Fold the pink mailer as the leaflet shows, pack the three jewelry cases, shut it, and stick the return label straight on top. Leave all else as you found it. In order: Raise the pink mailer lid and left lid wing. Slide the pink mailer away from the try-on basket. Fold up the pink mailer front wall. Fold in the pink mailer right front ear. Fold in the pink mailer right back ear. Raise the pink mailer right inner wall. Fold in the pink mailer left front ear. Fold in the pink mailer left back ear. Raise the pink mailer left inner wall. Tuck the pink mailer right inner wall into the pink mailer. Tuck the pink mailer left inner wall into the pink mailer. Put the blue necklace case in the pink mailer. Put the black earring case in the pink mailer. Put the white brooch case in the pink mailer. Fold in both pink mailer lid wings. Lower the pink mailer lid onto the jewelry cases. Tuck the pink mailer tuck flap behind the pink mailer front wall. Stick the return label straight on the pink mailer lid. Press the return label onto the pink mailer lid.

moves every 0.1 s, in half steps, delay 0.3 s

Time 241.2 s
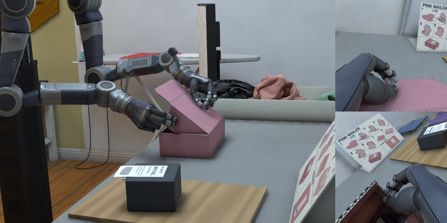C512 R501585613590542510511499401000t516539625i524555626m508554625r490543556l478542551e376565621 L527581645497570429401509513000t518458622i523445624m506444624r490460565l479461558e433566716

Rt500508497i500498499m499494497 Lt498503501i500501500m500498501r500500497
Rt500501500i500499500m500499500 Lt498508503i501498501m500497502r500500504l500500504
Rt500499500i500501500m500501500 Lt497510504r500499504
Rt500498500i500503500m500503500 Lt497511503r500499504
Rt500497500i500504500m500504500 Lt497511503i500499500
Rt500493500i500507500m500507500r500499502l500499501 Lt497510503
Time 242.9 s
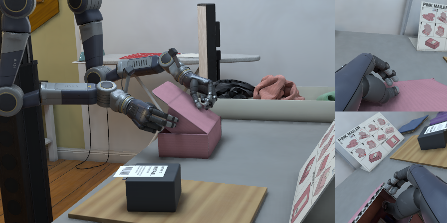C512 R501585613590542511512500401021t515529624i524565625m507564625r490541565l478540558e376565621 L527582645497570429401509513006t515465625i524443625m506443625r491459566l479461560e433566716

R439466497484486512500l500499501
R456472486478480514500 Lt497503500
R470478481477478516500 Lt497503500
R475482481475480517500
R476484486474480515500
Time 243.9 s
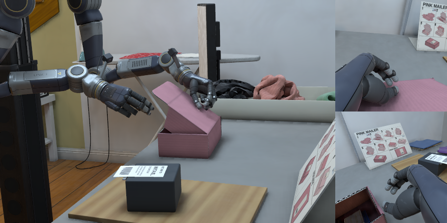C512 R481575610574565517541475412021t515529624i524565625m507564625r490541565l478539559e354557614 L526582645497570429401509513005t515463624i524443625m506443625r491459566l479461560e432566717

R487494525472480509500e495492474 L490520503
R488494530471480508500 L491518502
R487496533472478507500 L492518503t495506501
R487496535472478507500 L492514503
R489496534473480508500 Lt496506501
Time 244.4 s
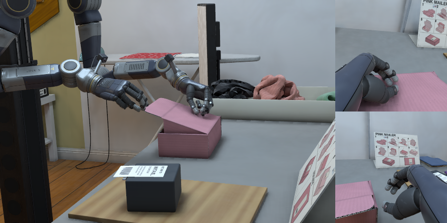C512 R477573613565575512558461428021t515529624i524565625m507564625r490541565l478539559e352555610 L524587646497570429401509513003t516462624i524443625m506443625r491459566l479461560e429566718

R491496527478484507500
R494498515
R497498505497498500500
Lt497505502
hold
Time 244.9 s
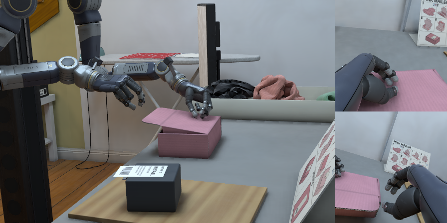C512 R474572621558581504572451452021t515529624i524565625m507564625r490541565l478539559e352553604 L523589646497570429401509513006t514463624i524443625m506443625r491459566l479461560e428566719

R505504516494498499500t500505500i500495500m500495500 Lt500497501i500505500m500505500
R515510549486494498500 Lt500494500
R524516576478492497500i500494500m500495500 Lt501494499i500505500m500506500
R527516583475492497500t500504500i500494500m500495500e563534512 Lt501490497i499503499m499505498
R527516583475492497500t500504500i500494500m500495500e568532515 Lt502484494i498506497m499509495r500500497l500500497
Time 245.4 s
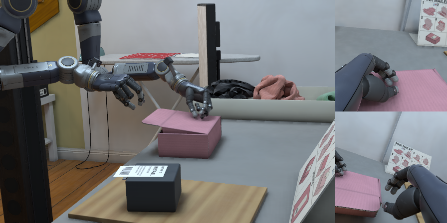C512 R474573623558581502573449454019t515530624i524563626m507563625r490541565l478539559e352554604 L523589647497570429401509513004t514463625i524444625m506444626r491459566l479461560e428567719

R526518581475492497500t500504500i499494500m500495500 Lt503478490i497510495m499512493
R524530570477494493500t500504500i499495500m500495500 Lt503480491m499511494r499500497
R522548551481496489500t500504500m500496500 Lr499500497l501500498
R516554530487496490500t500504500 L496492498503502498500l501499498
R507544512494498492500t500504500 L498472497509506495500t502485493i498508497m498509495r500500497l501499498
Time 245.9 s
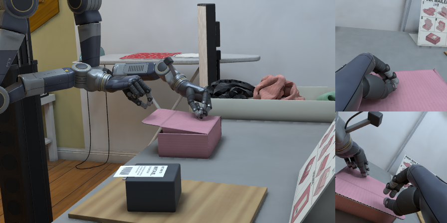C512 R483578646561578487574438474001t515537624i524553626m507554625r490541565l478539559e371563610 L523589647497570429401509513000t515454623i524449625m508447625r491459563l479461557e428567719

R500528503t500504499i500496499m499497499 L502458496514514492500t502494497i499503499m499504498r500499497l500500498
Rt501511496i499493497m499493497r500500498l501501498 L507470492517522489500t501500500i500500501m499501500l500500498
R497502500500500500500t502515493i498491496m499491495r500500497 L513486490519526488500i500501500r500499498l500500498
Rt502515494l501500497 L514494489519528488500t501499499i500501499r500499500l500499500
Rt501507497i498496498m500496498r500500497l501500497 L514496489519530488500r500500501l500500501
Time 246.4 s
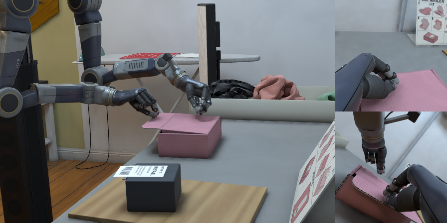C512 R486588651567572482570431481000t515542624i524551626m506551626r490541565l478539559e375564612 L523584646495576435403512521000t515454623i524448625m506447625r490459559l479460554e432566717

Rt500501500i499499500m500499500r500500497 L511498489520530487500r500500502
Rr500500497l500500498 L511498489520528487500
Rt500501499m499499499r500501498l500501498 L511498489519528488500r500500501l501500501
Rl500501499 L511496489519528488500m501502499
Rr499501500 L511498489519528488500t501497500
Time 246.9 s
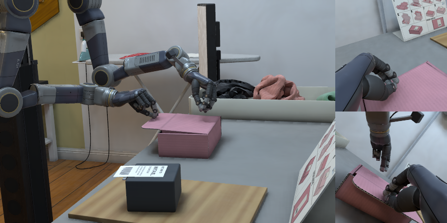C512 R486588651567572482569431481000t515543623i524551626m507550625r490541561l479540555e375564612 L527583644489586450413516547000t515456623i524448625m505447625r490459559l478460554e441564713

Rl500500501 L511498489520528487500
Rr500500501 L511498489520528487500i499502500
L509498488519528488500t501497499
L510500490519528488500e532478480
L511500489519528488500
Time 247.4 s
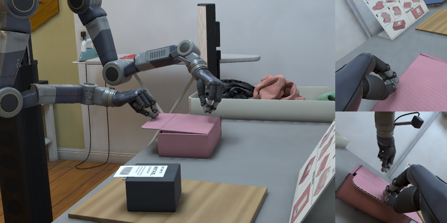C512 R486588651567572482570431481000t515542623i524551626m506550625r490541560l479541554e375564612 L531584641490596473433514573000t515455624i524447625m506447625r490459560l479460555e454558708

L510502487519528488500
Rt500502500i499498499m500498499 L509510488519528488500
L507524492517524489500
L505532493511518491500
L502526496
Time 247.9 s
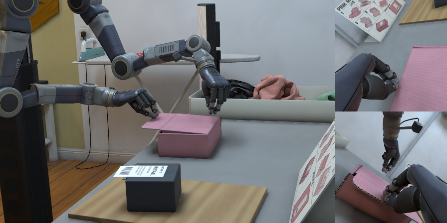C512 R486588651567572482570431481000t515542623i524550626m506550625r490541560l479540555e375564612 L534585639496600492456505590000t515456624i524448626m507447625r490459560l479460555e463552704

L499520498502502499500
L498516501
L498514501
R500500500 Lt502490496i499504498m499505497r500500501
Lt503483493i498508497m499509496r500500499l500500499
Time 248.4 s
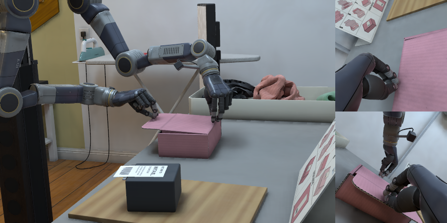C512 R486588651567572482570431481000t515542624i524551626m506550625r490541560l479540555e375564612 L536592637500600500467500594000t515456624i524448625m507447625r490459560l479460555e465551703

Lt502480492i497509496m499510495r500499498l500499498
hold
L497510505r500499497l500499498
Lt503482492
R503500500
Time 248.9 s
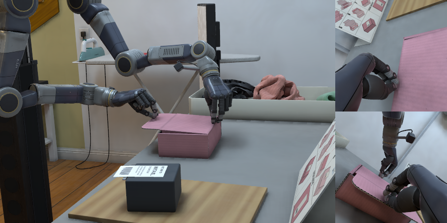C512 R486588651567572482569431481000t515542624i523551626m506550625r490541560l479540555e375564612 L536592637500600499467501594000t514454623i523449625m506449625r490458559l479459553e465551703

Ll500500499
Lr499499499
hold
hold
R498516501499500498500
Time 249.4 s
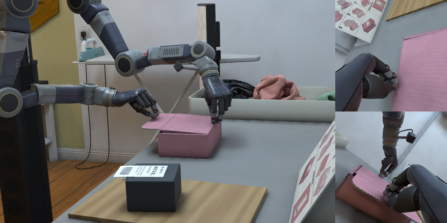C512 R486588651567572482569431481000t515542624i523551626m506550625r490541560l479540555e375564612 L535592637500600499467501594000t514453623i523449625m506448625r490457556l478458551e465551703

R496532501499500496500
R496540501499500496500
R500542500499500496500
R504544499499500496500t501508497i498493497m500494497
R510542497498500497500t502514494i497489495m500490495r500500499l500500499
R515538496t502515493i497488495m499489495r500501498l500501498
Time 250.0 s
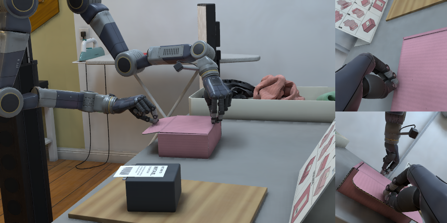C512 R486594651569570481567428481000t515545623i524552626m506551625r490541560l479540555e375565612 L535592637500600499467501594000t514453623i523449625m506448625r490457556l478458551e465551703

R519532495r500501497
R523528494l500501498
R519528495t502515493r499501498
R499520498501500504500m501492495l500500499
R474510505502500506500l500500499
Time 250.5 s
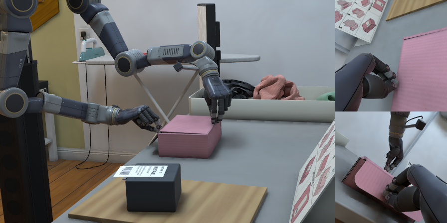C512 R489603650571567481565426482000t515546622i524550625m504548625r490542558l478541552e379566615 L535592637501600499467501594000t514453623i523448625m506448625r490457556l478458551e465551703

R453500511502500506500r500500499
R447494514501500504500
R465494510t501508497i498493497m499496497r500501498l500501498
Rt500499500i499498499m499500500r500501498
Rt500497500i499499500m499501500r500500501l501500501
